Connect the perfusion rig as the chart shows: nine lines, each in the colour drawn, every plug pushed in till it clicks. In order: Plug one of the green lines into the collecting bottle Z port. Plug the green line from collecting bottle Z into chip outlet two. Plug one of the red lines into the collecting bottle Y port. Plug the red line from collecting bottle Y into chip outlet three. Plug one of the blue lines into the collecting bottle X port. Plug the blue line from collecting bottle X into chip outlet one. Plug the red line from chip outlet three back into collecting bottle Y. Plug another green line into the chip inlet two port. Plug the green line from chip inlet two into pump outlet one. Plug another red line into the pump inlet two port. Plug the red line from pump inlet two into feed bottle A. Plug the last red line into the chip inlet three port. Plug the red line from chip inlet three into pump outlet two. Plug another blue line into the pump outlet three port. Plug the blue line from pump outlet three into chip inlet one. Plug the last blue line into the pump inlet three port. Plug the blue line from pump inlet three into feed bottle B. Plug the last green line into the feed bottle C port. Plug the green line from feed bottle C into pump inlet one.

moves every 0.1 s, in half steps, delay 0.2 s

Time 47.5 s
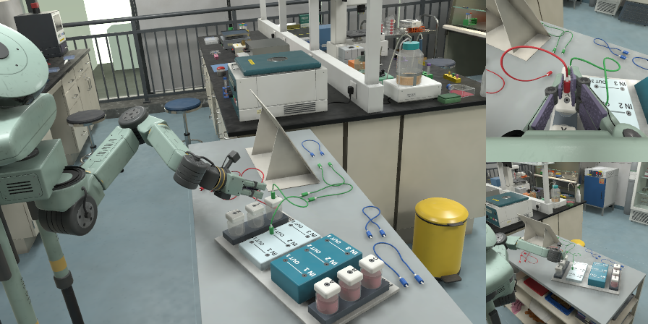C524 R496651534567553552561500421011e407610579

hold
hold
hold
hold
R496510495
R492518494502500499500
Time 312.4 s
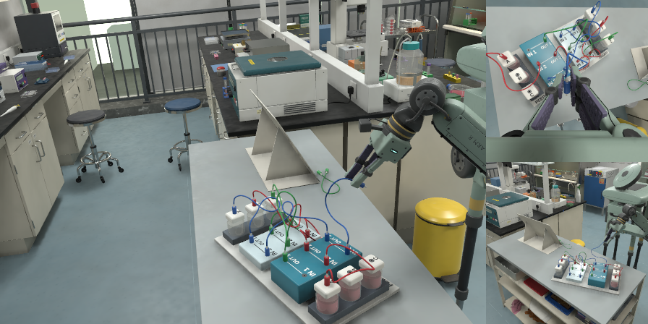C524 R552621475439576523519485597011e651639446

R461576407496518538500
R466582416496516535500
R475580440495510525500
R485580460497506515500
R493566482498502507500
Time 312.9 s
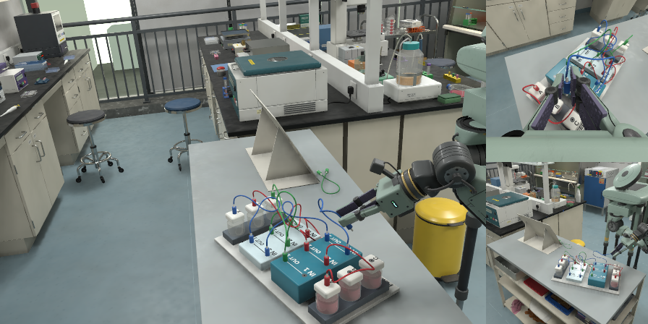C524 R543639453423554532537498593011e654668450

R499548496
R500532500
R500516500
hold
hold
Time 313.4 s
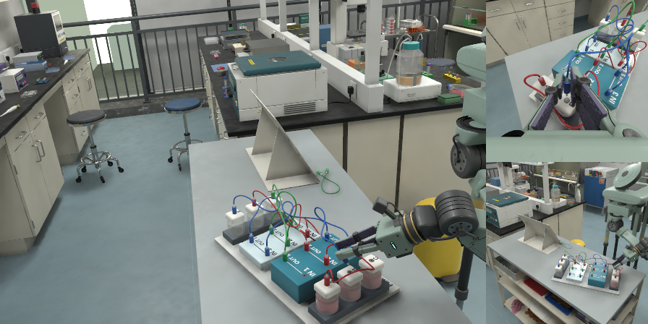C524 R542651451421552533538500592011e655677453

hold
hold
hold
R503510500501500502500
R504520499
R504520499501500502500
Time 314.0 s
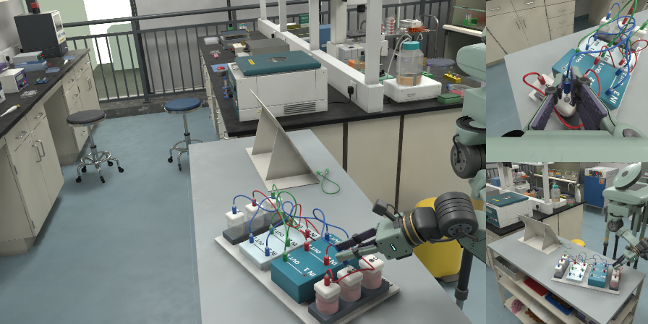C524 R542652451421552533538500592011e656678454

R502514499
R502510499
R503508500
R506506498
R512504495
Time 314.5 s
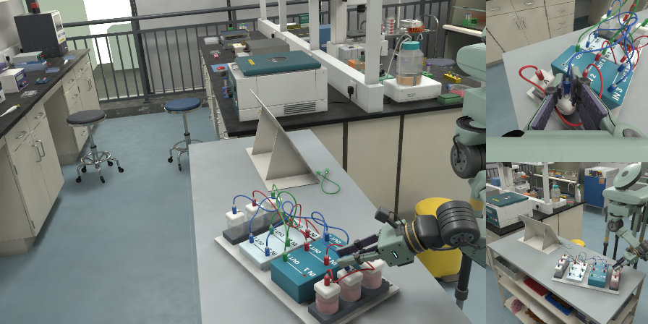C524 R543655450420551533538500592011e657681455

R513502494496500493500
R513500494494500484500
R509502495491500474500
R506502495487500466500
R503502497485498463500
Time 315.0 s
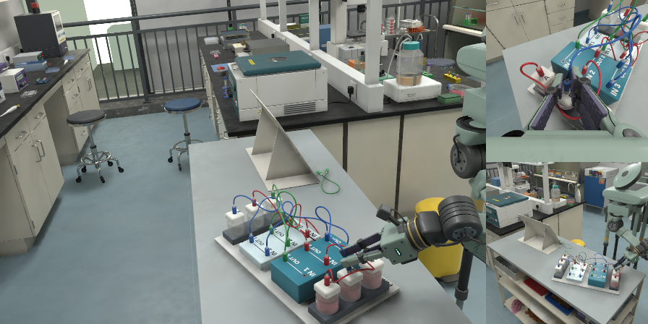C524 R545654450426559531539500592012e657675453

R500502500485498463500
R500502500489500475500
hold
hold
hold
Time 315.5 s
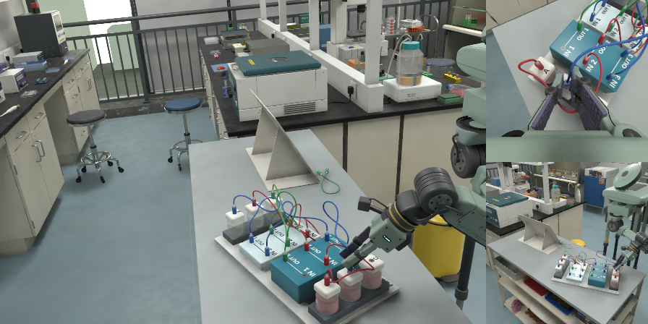C524 R545654450441577524538500592011e652660448

R502502499502500499494
R502502499502500499494
R502502499499500498494
hold
hold
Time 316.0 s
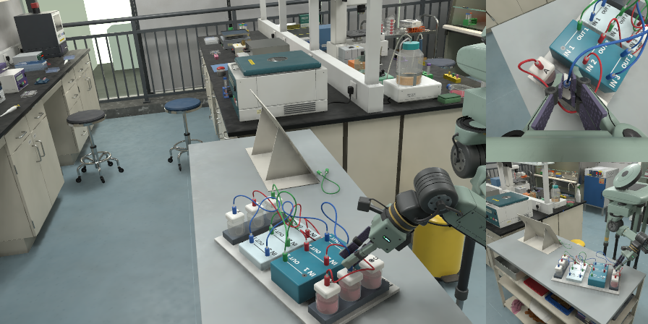C524 R545654450441577525538500592011e652661448

R502508499
R502516499
R500524497
R499530498
R499528498
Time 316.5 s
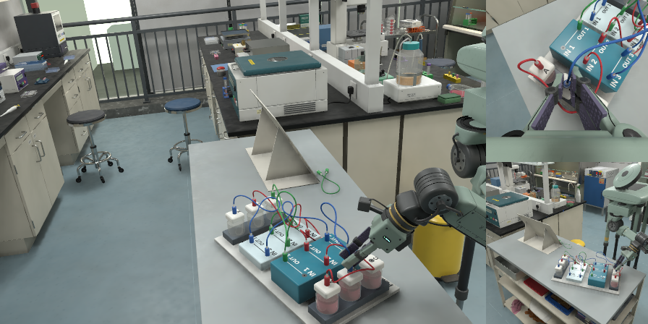C524 R545656450441577524538501592011e653662448

hold
R499522498
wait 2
R499514498
R499506498500500494513
R500502500
hold
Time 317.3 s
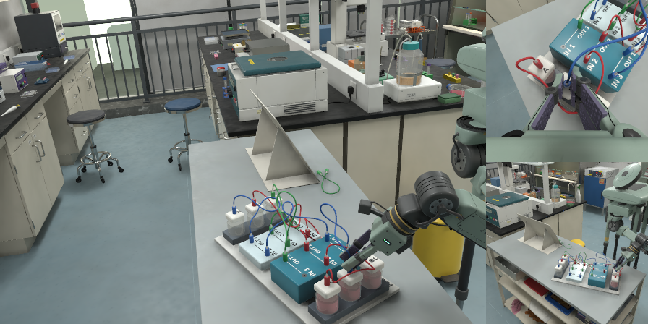C524 R545656449441577525538500592013e653662448

hold
R500498500500500500494
R502498499
R505492496
R516476491
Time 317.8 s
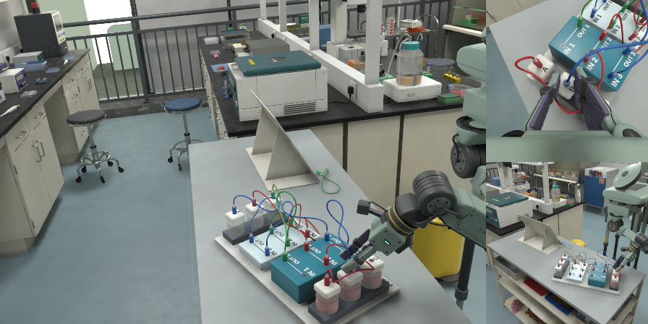C524 R545656449442578525538499592018e653661448

R531458487
R543434482
R551414480e515456493
R556410489500498497500
R558418506502494493500e535428494
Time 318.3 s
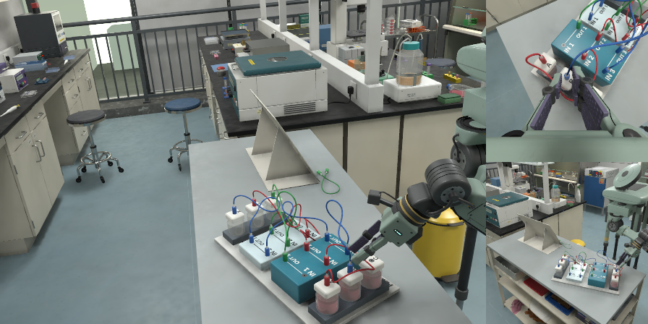C524 R554642446442578524538500592018e656654447

R550446544504488486500e546428498
R543478581505482478500
R537498608506476474500e539434506
R536508619507472471500e536426509
R533514625508472472500e518434509
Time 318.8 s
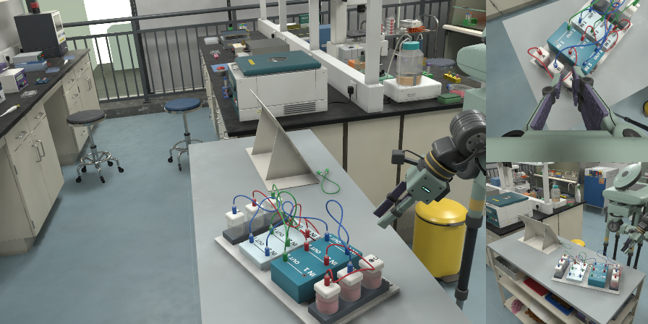C524 R567630460451585519525492597018e666637447

R524516627508472475500
R512518629509472479500
R501518628511472485500
R497522629511470488500
R495522627511470488500e442448510
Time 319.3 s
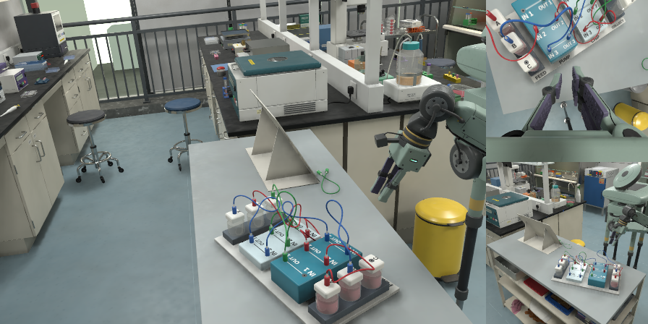C524 R572634494464592514496484599018e665619449

R495520630511470488500e431444514
R495520630509470489500e422440522
R495520630509470489500e392464521
R495520633509470489500e360488524
R492522630508470491500e348498535
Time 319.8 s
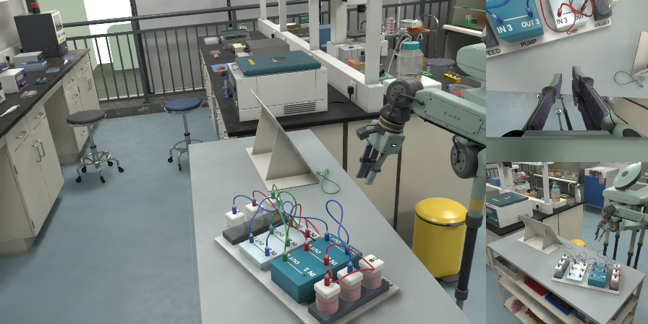C524 R571640528471595511466479592018e645604454

R494522629508470491500e340506552
R494522631508470491500e340508571
R493524627507468489500e352508589
R492528623504468489500e364512603
R490530627504468486500e383500613
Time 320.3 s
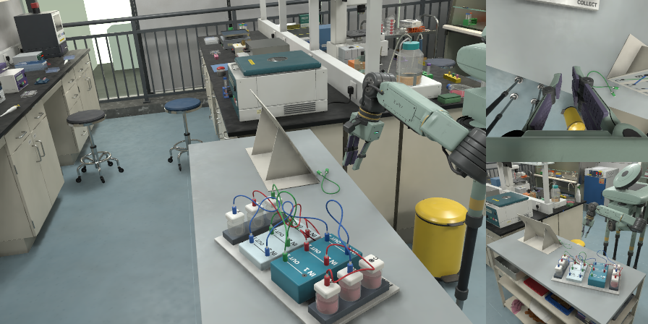C524 R569646561477597509440479577018e604604470

R489532625504468486500e400506617
R490532627501468486500e412508625
R489534623500470487500e433500625
R490532624500468487500e450492627
R489532623501468489500e462498625
